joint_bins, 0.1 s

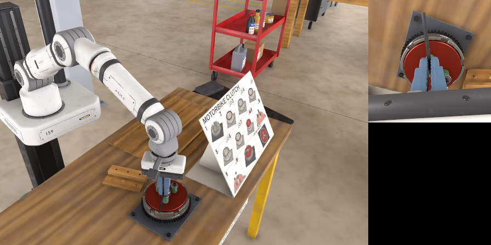R joints -2 55 57 0 70 56, 762 19 140, -2 0 -100, -81 -58 1, 4. Torso joints 491. Base. Camera 1215 -395 803, -56 60 -57, 72 69 3

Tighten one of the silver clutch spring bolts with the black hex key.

128 127 130 128 126 133 0 128 128 128 128
